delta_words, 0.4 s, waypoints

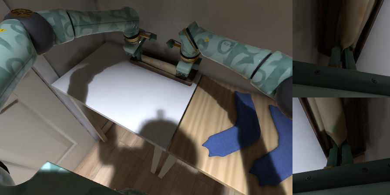R 172 429 442, 15 95 26, 48 -31 82, 6. L -31 428 561, 17 95 27, -48 32 -82, 6. Base. Head 19 54. Camera 1257, 0 81 59, 100 0 0

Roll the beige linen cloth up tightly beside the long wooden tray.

R right 0 open 10 L right 0 open 10 B500500500
